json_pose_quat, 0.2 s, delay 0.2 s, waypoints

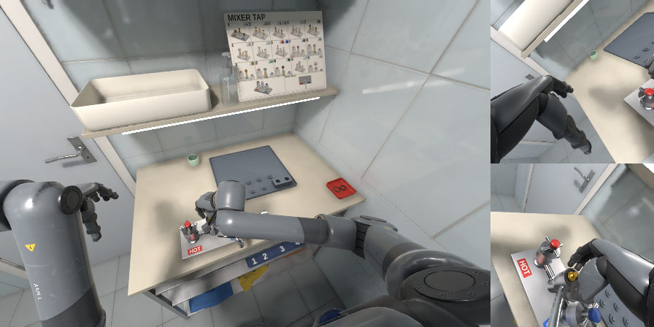R 478 10 119, -2 -1 -100, 83 56 -2, 44, tips 15 15 123, 26 74 125, 6 76 125, -13 42 58. L 468 267 272, 0 0 -100, -100 0 0, 96, tips 17 13 122, 29 -106 123, 6 -107 125, -18 -107 121. Base. Camera 130 -22 682, 71 -19 -68, -26 -96 0
{"right": {"position": [0.478, 0.010, 0.119], "rotation": [0.005, -0.467, -0.884, 0.008], "gripper": 0.044, "thumb": [0.015, 0.015, 0.123], "index": [0.026, 0.074, 0.125], "middle": [0.006, 0.076, 0.125], "ring": [-0.013, 0.042, 0.058]}, "left": {"position": [0.468, 0.267, 0.272], "rotation": [0.001, 0.707, -0.707, 0.000], "gripper": 0.096, "thumb": [0.017, 0.013, 0.122], "index": [0.029, -0.106, 0.123], "middle": [0.006, -0.107, 0.125], "ring": [-0.018, -0.107, 0.121]}, "base": [0.000, 0.000, 0.000]}

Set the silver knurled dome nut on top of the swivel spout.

{"right": {"position": [0.479, 0.011, 0.119], "rotation": [0.005, -0.467, -0.884, 0.010], "gripper": 0.053, "thumb": [0.017, 0.012, 0.123], "index": [0.027, 0.081, 0.125], "middle": [0.006, 0.082, 0.125], "ring": [-0.013, 0.040, 0.065]}, "left": {"rotation": [0.000, 0.707, -0.707, 0.000]}}
